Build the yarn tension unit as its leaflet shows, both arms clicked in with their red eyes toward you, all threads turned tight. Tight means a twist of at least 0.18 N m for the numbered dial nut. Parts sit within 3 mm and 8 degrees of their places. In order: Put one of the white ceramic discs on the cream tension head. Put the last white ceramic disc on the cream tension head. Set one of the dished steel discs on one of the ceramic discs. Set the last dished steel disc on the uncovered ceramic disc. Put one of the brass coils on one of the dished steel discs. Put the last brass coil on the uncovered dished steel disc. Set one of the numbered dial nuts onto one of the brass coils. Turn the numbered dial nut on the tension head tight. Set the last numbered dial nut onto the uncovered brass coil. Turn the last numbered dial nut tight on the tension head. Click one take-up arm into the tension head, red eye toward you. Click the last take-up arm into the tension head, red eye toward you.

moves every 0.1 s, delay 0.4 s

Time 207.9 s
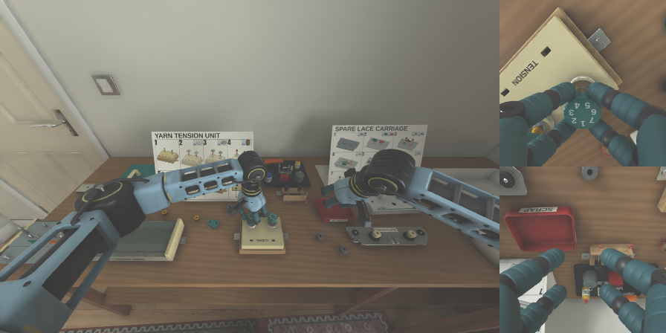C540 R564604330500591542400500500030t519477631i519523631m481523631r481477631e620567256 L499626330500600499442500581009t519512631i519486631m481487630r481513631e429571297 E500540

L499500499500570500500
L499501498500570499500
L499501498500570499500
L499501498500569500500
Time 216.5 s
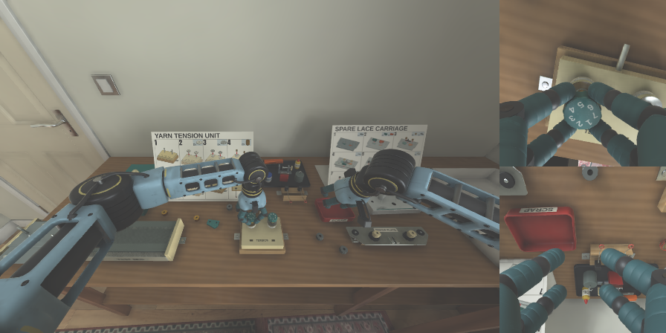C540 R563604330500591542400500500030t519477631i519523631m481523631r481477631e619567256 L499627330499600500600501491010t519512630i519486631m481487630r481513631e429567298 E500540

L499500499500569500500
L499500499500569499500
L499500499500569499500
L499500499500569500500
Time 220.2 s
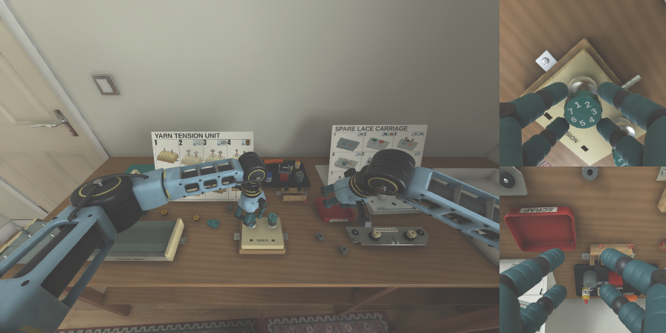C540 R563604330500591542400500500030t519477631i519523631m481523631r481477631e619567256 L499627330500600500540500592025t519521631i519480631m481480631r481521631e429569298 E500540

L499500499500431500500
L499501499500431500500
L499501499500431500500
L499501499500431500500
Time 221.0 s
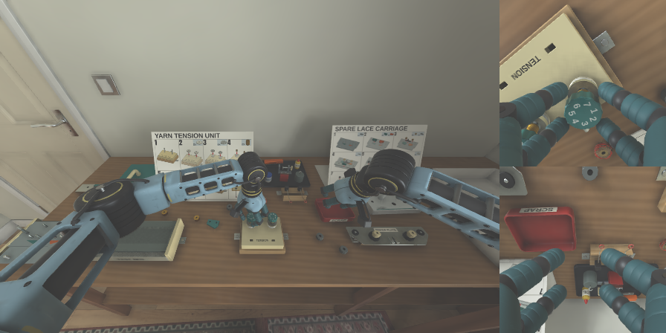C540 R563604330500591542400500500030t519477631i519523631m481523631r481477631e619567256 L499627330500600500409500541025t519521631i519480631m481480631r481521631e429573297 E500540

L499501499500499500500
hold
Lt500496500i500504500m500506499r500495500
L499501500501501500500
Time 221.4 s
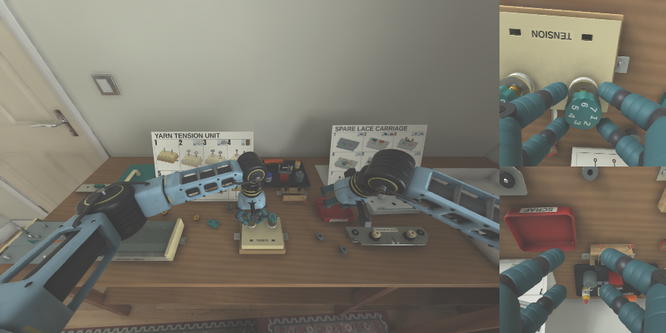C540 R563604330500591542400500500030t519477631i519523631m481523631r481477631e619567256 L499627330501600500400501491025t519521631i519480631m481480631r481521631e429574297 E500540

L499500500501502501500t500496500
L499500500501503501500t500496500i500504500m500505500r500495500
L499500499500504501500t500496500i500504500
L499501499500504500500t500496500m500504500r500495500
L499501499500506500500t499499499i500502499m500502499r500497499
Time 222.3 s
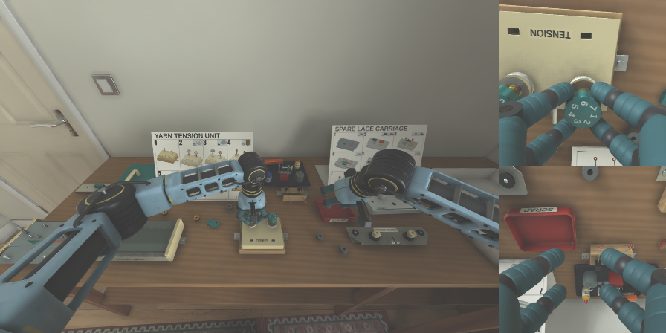C540 R563605330500591542400500500030t519477631i519523631m481523631r481477631e619567256 L499627330499600500400499496013t519514631i519485631m481487631r481514631e429574297 E500540

L499500499500563500500i500510496r500490496
L499500499500564500500
L499500499500564500500
L499500499500564500500
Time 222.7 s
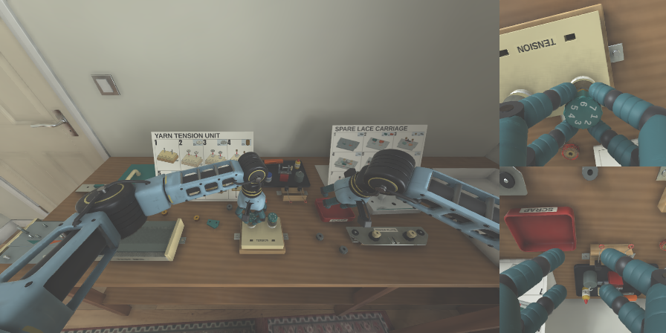C540 R563605330500591542400500500030t519477631i519523631m481523631r481477631e619567256 L499627330499600500408499539009t519512630i519487630m481489630r481512630e429572297 E500540

L499500499500564500500
L499500499500564500500
L499500499500565500500
L499500499500565500500
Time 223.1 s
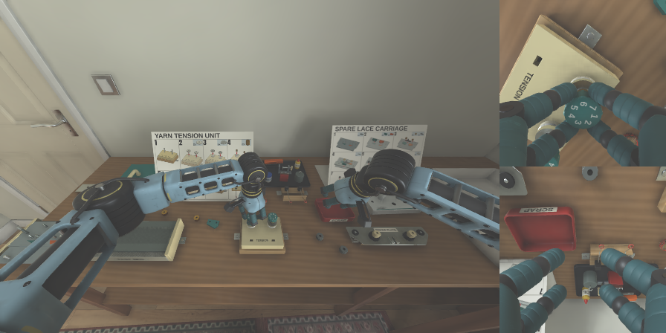C540 R563604330500591542400500500030t519477631i519523631m481523631r481477631e619567256 L499627330500600500470500595009t519512630i519487630m481489630r481512630e429571298 E500540

L499500500500565499500
L499500500500564499500
L499500500500564499500
L499500500501564500500
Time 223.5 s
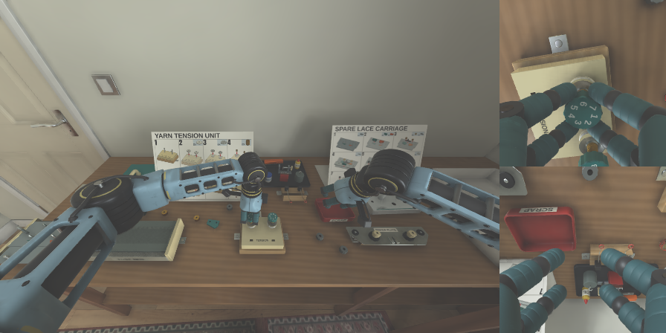C540 R563604330500591542400500500030t519477631i519523631m481523631r481477631e619567256 L499627330500600500545500589009t519512630i519487630m481489630r481512630e429569298 E500540

L499500500501564500500
L499500500501564500500
L499500500500565500500
L499500500500563500500
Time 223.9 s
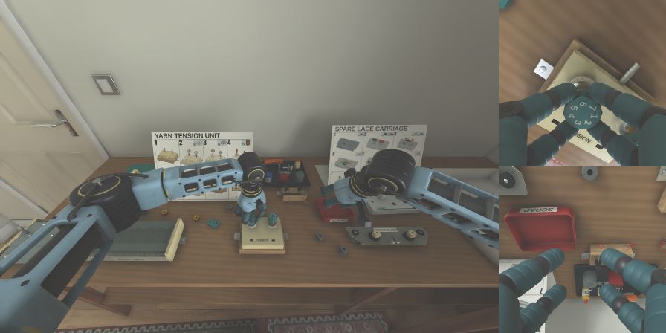C540 R563604330500591542400500500030t519477631i519523631m481523631r481477631e620567256 L499627330500600499591500542009t519512629i519487630m481489630r481512630e429568298 E500540

L499500500500554499500
L499500499500544499500
L500500499500537500500
L500500499500534500500
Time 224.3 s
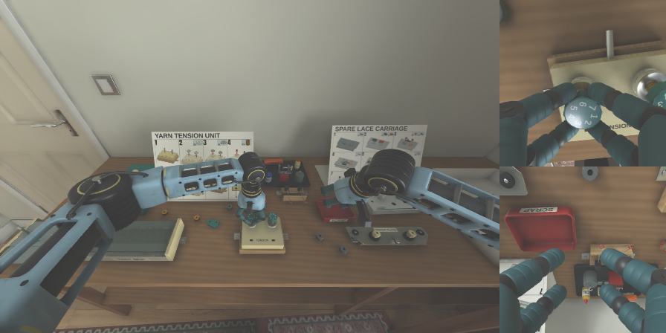C540 R563604331500591542400500500030t519477631i519523631m481523631r481477631e619567257 L499627330500600499591500459008t519512629i519487630m481490630r481512630e429567298 E500540

L500500499500527500500
L500500499500520499500
L500500499500514500500
L500500499500512500500
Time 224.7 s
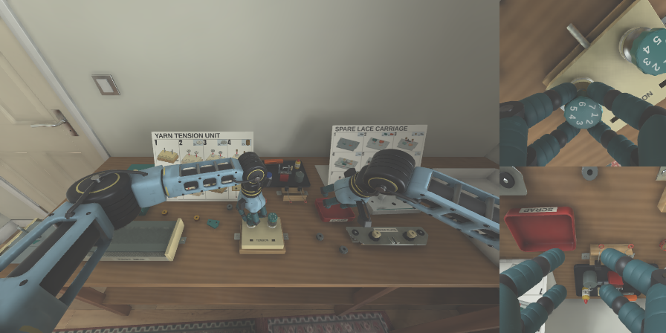C540 R564604330500591542400500500030t519477631i519523631m481523631r481477631e620567256 L499627330500600499561500421008t520511629i519487630m481491630r481512630e429566298 E500540

L500500499500512500500
L500500499500512500500
L500500499500512499500
L500500499500512500500
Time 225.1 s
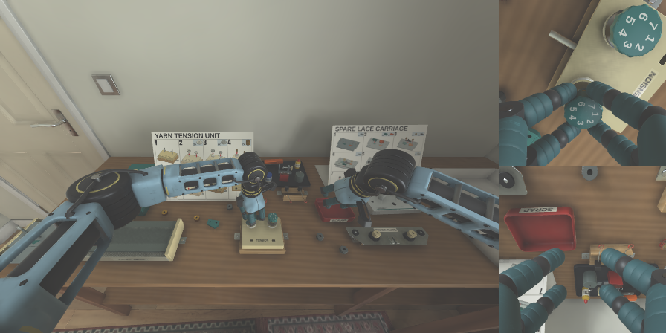C540 R564604330500591542400500500030t519477631i519523631m481523631r481477631e620567256 L499627330500600499545499411007t520511629i519487630m481492629r481512630e429566298 E500540

L501500499501512500500
L501500499501512500500
L501500498500512500500
L501500498500512500500
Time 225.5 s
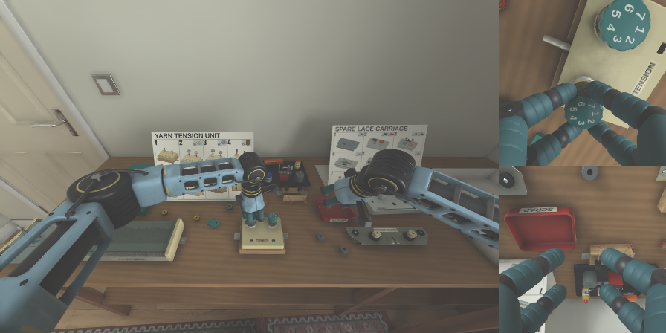C540 R564604330500591542400500500030t519477631i519523631m481523631r481477631e620567256 L498627330500600499533499406007t521510629i519487630m481492629r481512630e429566298 E500540

L501500498500512500500
L501500498500512500500
L501500499500512500500
L501500499500512500500
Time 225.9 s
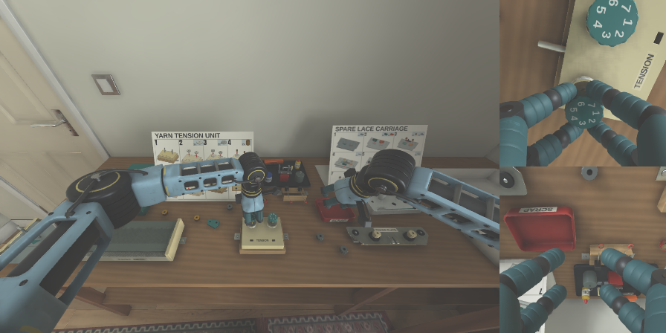C540 R564604330500591542400500500030t519477631i519523631m481523631r481477631e620567256 L499627330500600500520500402007t521510629i519487630m481494629r481511630e430565298 E500540

L501500499500512500500m500503498r500493497
L501500498500513500500
L501500498500520500500
L502500498500527500500
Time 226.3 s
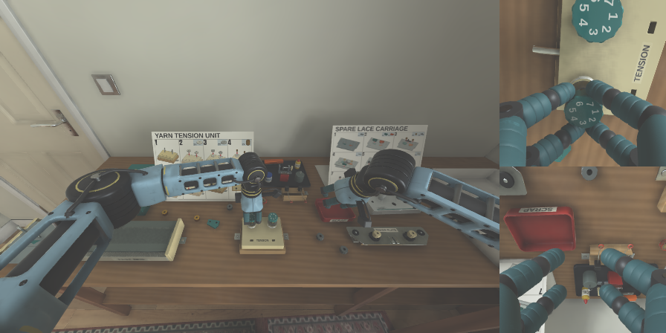C540 R564604330500591542400500500030t519477631i519523631m481523631r481477631e620567256 L498627330500600500507500400009t521510629i519485630m481495628r481510629e430565298 E500540

L501499499500532500500
L502499499500532500500
L501500498500524501500t497497499i500513495m500504498r500490496
hold
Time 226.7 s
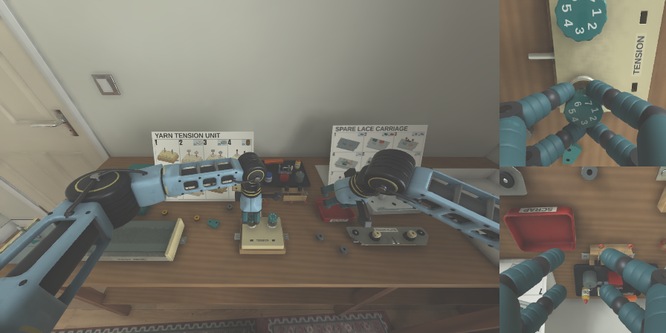C540 R564604330500591542400500500030t519477631i519523631m481523631r481477631e620567256 L498627330500600500490500401008t521509629i519485630m481497627r481510629e429565298 E500540

hold
hold
hold
L499500499500500500500
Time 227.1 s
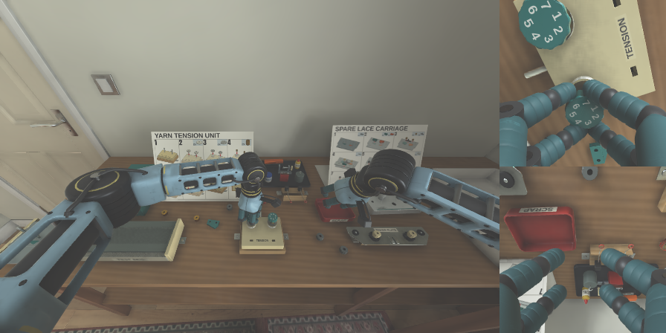C540 R564604330500591542400500500030t519477631i519523631m481523631r481477631e620567256 L498627330500600500459500409004t522507628i519486630m481498627r481511630e430565298 E500540

hold
hold
hold
Lt498499500i500511496m500501499
Lt498504501i500505498m500494501r500497498
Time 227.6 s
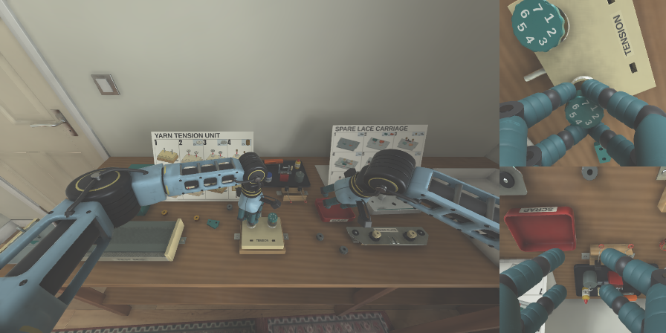C540 R564604330500591542400500500030t519477631i519523631m481523631r481477631e620567256 L498627330499600500458499409004t522506628i519487630m481498627r481511630e429565298 E500540

Lt498511503i500496501m500485504r500507501
Lt498515503i500492501m500480504r500511501
Lt497516503i500491501m500479505r500511502
L500501498t497514502m500478504r500508501
Lt497504500i500497500m500491501r500503500
Lt498499500m500499500
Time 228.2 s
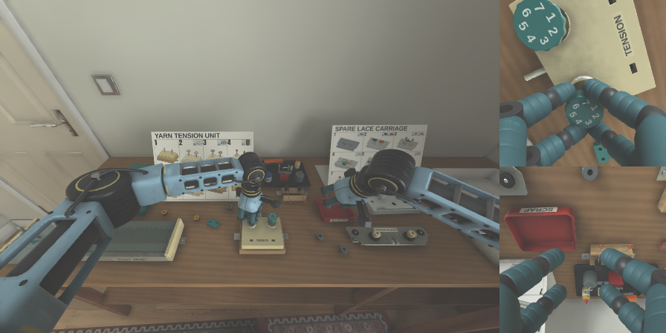C540 R563605330500591542400500500030t519477631i519523631m481523631r481477631e619567256 L498627331499600500459499409008t523509629i519485630m481496627r481513630e429565298 E500540

Li500501500
Lt500498500m500503500
hold
hold
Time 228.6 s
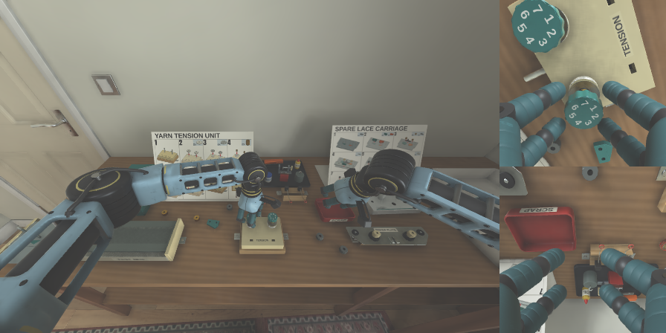C540 R563605330500591542400500500030t519477631i519523631m481523631r481477631e619567256 L498627330499600500458499409030t518524631i519477631m481475631r481522631e429565299 E500540

R495502512 L499489499500501500500
R491503526 L499476498
R486504542 L494461498501495499500
R484505551 L486454498503487499500
R482508556 L472456497505474499500
R481512557 L459464495506463499500
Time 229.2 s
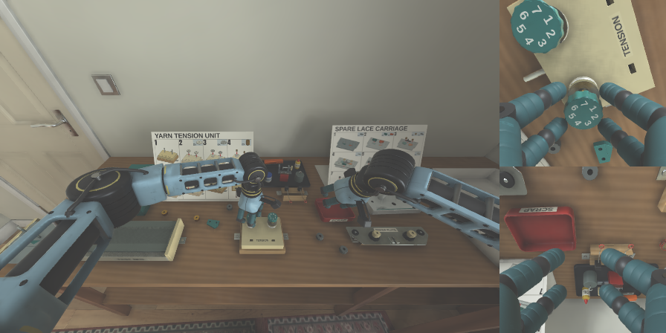C540 R562605334500591542400500500030t519477631i519523631m481523631r481477631e618568260 L498624330499600500457499410027t518522631i519478631m481478631r481522631e429563299 E500540

R482521553501501500500 L449478494507455497500
R484531548 L443488494508452496500
R487541539 L441495494508452495500
R491546531 L440498494508452494500
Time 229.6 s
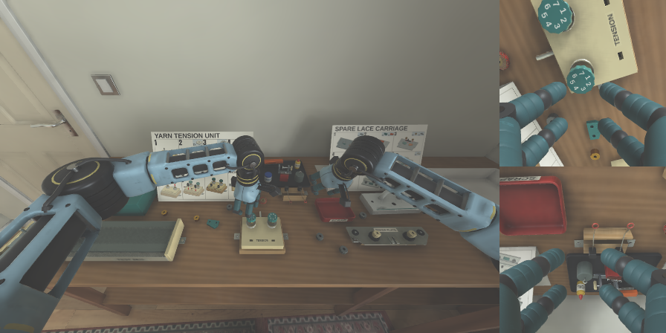C540 R558607350500591541400500500030t519477631i519523631m481523631r481477631e607573274 L493611330500600504474504403027t518522631i519478631m481478631r481522631e420556297 E500540

R494543522 L440499494507452493500
R496536515 L440499494507452492500
R497523508 L440499493507452491500
L441499493508452490500
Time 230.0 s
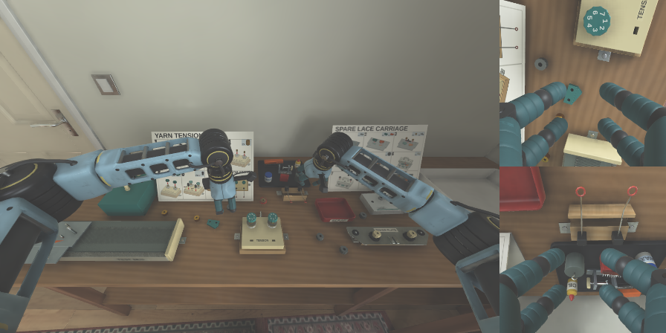C540 R553618366500591540400500500030t519477631i519523631m481523631r481477631e597578283 L474606328501599514530513405027t518522631i519478631m481478631r481522631e402555288 E500540

L441499494508453488500
L443499494508455487500
L449499495507460488500
L458499495505467490500
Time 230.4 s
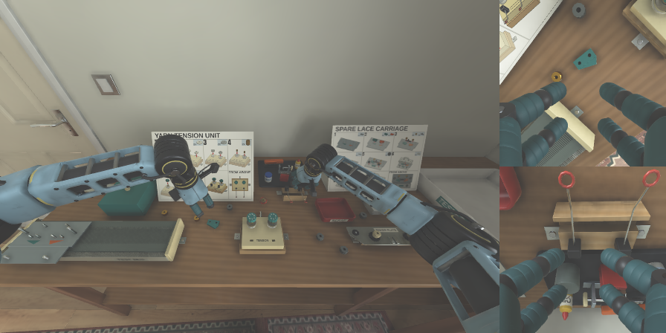C540 R551629372500591541400500500030t519477631i519523631m481523631r481477631e593581284 L451605326500597525582514444027t518522631i519478631m481478631r481522631e385557274 E500540

L474500497503479494500
hold
hold
L500501499
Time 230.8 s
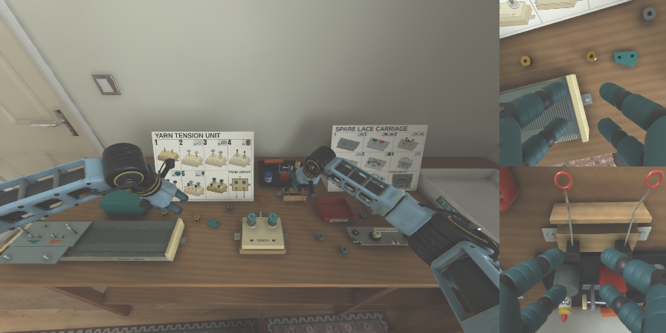C540 R551629372500591542400500500030t519477631i519523631m481523631r481477631e593582284 L433604325500594533600503490027t518522631i519478631m481478631r481522631e375558257 E500540

hold
hold
hold
R501500499 L501501499
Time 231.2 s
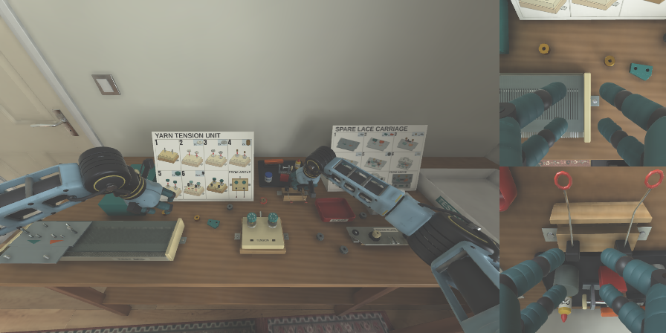C540 R551630372500591542400500500030t519477631i519523631m481523631r481477631e593582284 L430604325500594534600500499027t518522631i519478631m481478631r481522631e374558254 E500540

R502500499 L502501499
hold
hold
hold
R503505506
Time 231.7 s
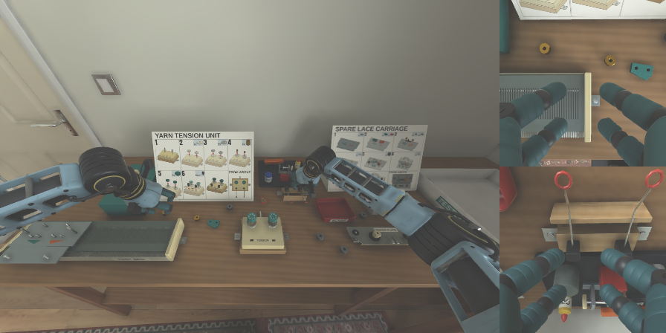C540 R552629372500591542400500500030t519477631i519523631m481523631r481477631e593582284 L430604325500594534600501499027t518522631i519478631m481478631r481522631e374558254 E500540

R505511514501499500500
R507517519
R507520519
R505519514
R503517507
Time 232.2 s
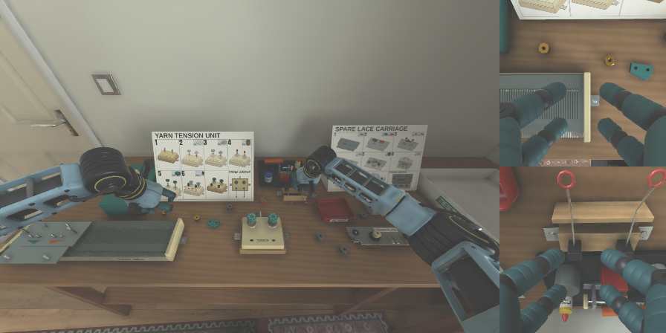C540 R552630373500591542400500500030t519477631i519523631m481523631r481477631e592582285 L431604325500594534600501499027t518522631i519478631m481478631r481522631e374558255 E500540

R501511502
hold
hold
hold
